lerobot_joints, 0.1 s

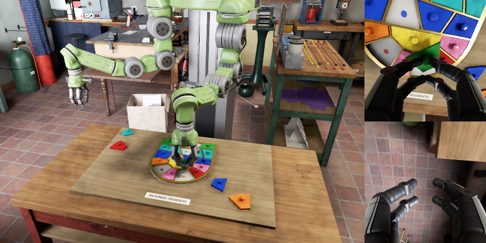R joints 36 -6 75 47 111 158 50, 440 -459 107, 0 0 -100, 90 44 0, 26, tips 18 -21 146, 18 21 147, -18 21 146, -18 -21 146. L joints 7 -8 82 33 50 -134 -18, 534 252 72, 1 1 -100, -48 88 0, 7, tips 18 12 146, 18 -11 146, -18 -5 144, -18 6 144. Torso joints 743. Base. Camera 1224 714 716, -72 -49 -49, -56 83 -1
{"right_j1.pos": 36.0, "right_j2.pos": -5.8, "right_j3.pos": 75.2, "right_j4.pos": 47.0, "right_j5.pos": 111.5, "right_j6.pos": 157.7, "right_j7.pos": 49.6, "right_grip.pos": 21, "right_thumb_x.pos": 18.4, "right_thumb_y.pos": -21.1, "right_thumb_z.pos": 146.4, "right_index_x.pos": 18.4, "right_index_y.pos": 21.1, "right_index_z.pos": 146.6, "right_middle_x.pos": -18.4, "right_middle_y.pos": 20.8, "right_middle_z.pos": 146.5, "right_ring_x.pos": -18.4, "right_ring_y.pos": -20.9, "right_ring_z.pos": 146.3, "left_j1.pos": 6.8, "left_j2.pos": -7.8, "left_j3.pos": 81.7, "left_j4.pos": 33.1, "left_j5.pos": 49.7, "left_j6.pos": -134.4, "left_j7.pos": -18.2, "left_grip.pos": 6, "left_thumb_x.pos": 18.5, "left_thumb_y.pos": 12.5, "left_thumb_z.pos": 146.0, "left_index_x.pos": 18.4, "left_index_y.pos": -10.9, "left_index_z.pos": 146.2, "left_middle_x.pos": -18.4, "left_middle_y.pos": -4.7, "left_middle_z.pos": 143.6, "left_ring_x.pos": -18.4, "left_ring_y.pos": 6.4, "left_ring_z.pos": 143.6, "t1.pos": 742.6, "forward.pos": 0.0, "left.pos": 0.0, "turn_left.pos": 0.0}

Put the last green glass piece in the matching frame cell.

{"right_j1.pos": 36.0, "right_j2.pos": -5.7, "right_j3.pos": 75.1, "right_j4.pos": 47.1, "right_j5.pos": 111.6, "right_j6.pos": 157.6, "right_j7.pos": 49.7, "right_grip.pos": 21, "right_thumb_x.pos": 18.4, "right_thumb_y.pos": -21.8, "right_thumb_z.pos": 146.4, "right_index_x.pos": 18.4, "right_index_y.pos": 21.8, "right_index_z.pos": 146.5, "right_middle_x.pos": -18.4, "right_middle_y.pos": 20.1, "right_middle_z.pos": 146.3, "right_ring_x.pos": -18.4, "right_ring_y.pos": -20.6, "right_ring_z.pos": 146.4, "left_j1.pos": 4.6, "left_j2.pos": -23.8, "left_j3.pos": 90.8, "left_j4.pos": 41.2, "left_j5.pos": 52.9, "left_j6.pos": -138.2, "left_j7.pos": -24.1, "left_grip.pos": 0, "left_thumb_x.pos": 18.4, "left_thumb_y.pos": -0.3, "left_thumb_z.pos": 140.2, "left_index_x.pos": 18.4, "left_index_y.pos": 8.1, "left_index_z.pos": 137.5, "left_middle_x.pos": -18.4, "left_middle_y.pos": 7.9, "left_middle_z.pos": 137.4, "left_ring_x.pos": -18.4, "left_ring_y.pos": -5.6, "left_ring_z.pos": 137.9, "t1.pos": 742.7, "forward.pos": 0.0, "left.pos": 0.0, "turn_left.pos": 0.0}
